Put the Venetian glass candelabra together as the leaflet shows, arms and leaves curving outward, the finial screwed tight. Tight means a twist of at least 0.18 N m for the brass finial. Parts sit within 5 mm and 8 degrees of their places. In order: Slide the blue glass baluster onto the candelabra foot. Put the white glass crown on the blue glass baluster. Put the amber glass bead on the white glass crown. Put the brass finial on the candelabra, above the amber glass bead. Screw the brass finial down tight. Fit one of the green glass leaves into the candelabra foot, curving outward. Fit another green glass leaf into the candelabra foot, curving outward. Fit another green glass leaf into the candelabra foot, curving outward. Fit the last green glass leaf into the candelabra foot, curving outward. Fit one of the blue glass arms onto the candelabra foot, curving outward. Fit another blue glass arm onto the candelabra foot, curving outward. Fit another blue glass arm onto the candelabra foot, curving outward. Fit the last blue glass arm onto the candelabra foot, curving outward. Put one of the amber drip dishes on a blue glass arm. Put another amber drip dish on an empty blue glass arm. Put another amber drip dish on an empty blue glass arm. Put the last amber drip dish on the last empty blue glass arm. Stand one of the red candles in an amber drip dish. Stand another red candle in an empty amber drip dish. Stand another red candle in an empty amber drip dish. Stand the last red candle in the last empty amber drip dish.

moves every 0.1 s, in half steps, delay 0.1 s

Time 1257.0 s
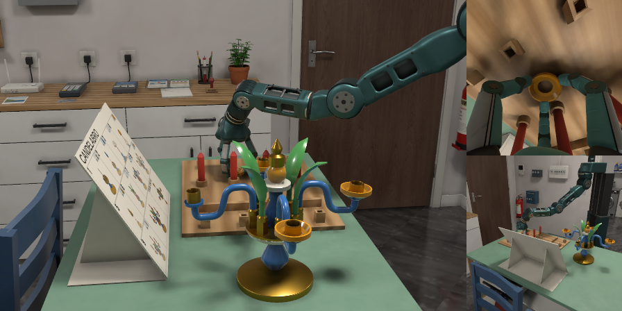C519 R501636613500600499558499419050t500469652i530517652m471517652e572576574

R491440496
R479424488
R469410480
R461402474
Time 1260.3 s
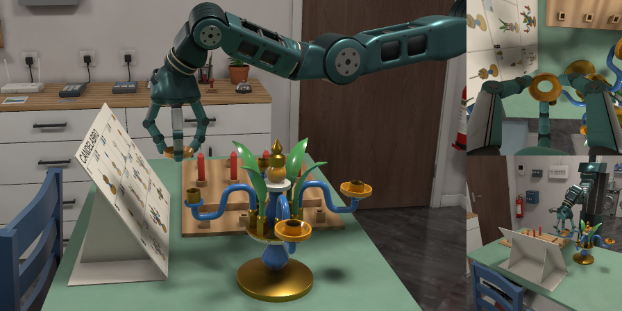C519 R476582490500600499594500465049t500469652i530517652m471517652e553542508

Ri473486488m527485487 B501500527
Ri473486488m527485487 B501499513
R499500504i473486488m527485487
Ri473486488m527485487
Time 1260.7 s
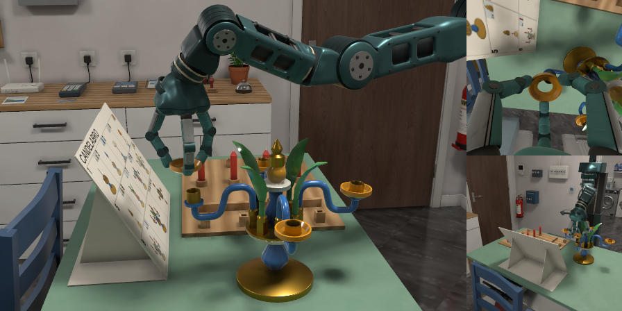C519 R481582475500600499596500474049t500469652i530517652m471517652e555542499

Ri473486488m527485487
Ri473486488m527485487
R502498500i473486488m527485487
Ri473486488m527485487
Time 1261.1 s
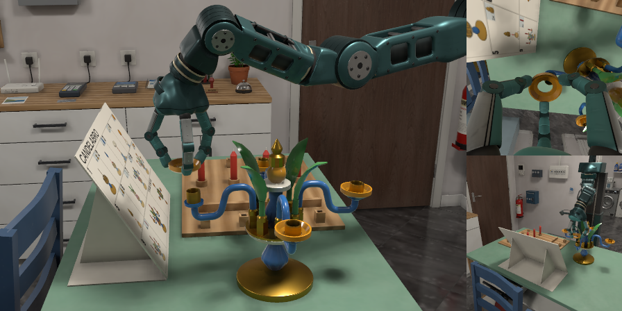C519 R480582476500600498596499473049t500469652i530517652m471517652e555542499

Ri473486488m527485487
Ri473486488m527485487
Ri473486488m527486487
Ri473486488m527486487
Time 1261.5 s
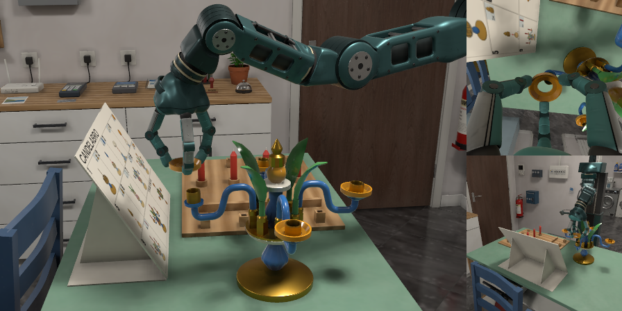C519 R480582476500600498596500473049t500469652i530517652m471517652e555542499

R503504497i473486488m527486487 B500500500
R512520491501498496500i473486488m527486487
R518534488501496494500i473487488m527486487
R514534489501496494500i473487488m527486487
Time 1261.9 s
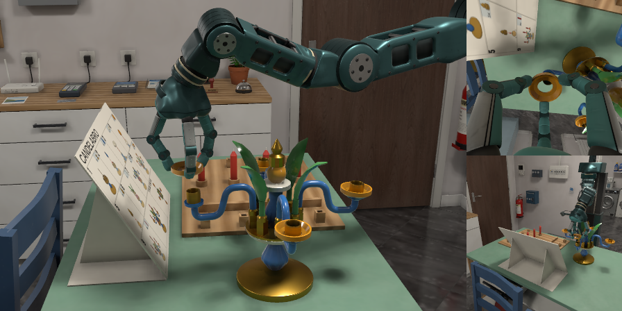C519 R482585475502600499597498474049t500469652i530517652m471517652e555543499

R508522492i473487488m527486487
R503510497500500498500i473487488m527486487
R502504500i473487488m527486487
Ri473487488m527486487
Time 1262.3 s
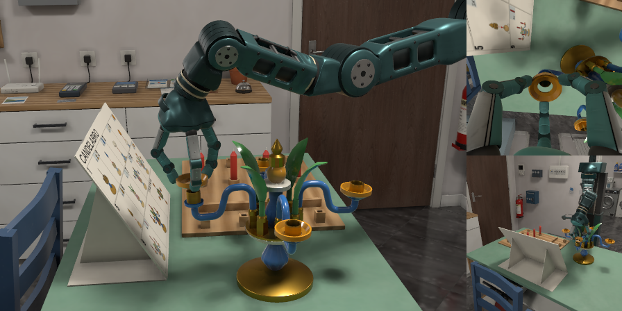C519 R484589474504600499597496475049t500469652i530517652m471517652e556545499

Ri473487488m527486487
Ri473487488m527486487
Ri473487488m527486487
Ri473487488m527486487
Ri473487488m527486487
R500502500i473487488m527486487
R500510500i473487488m527486487
R502516502i473487488m527486487
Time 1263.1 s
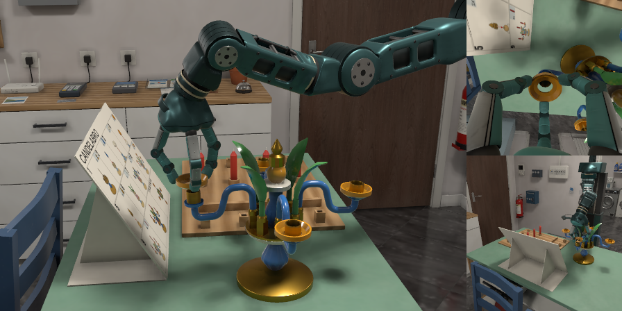C519 R483589474504600499597496475049t500469652i530517652m471517652e556545499

R502516502i473487488m527486487
R500514500i473487488m527486487
R500512500i473487488m528486487
R502516502i473487488m528486487
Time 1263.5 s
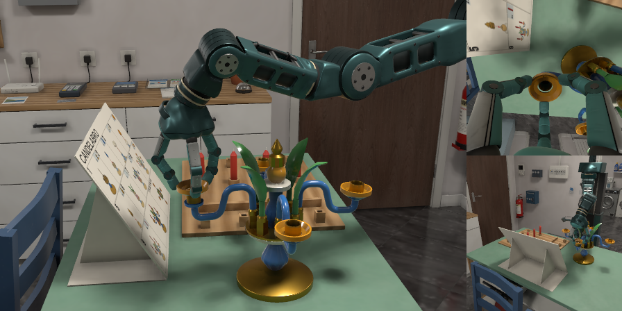C519 R484592474504600499597495475049t500469652i530517652m471517652e556547499

R502518502i473487488m528486487
R502522500i472487488m528486487
R500516500i472487488m528486487
R502510500i472487488m528486487
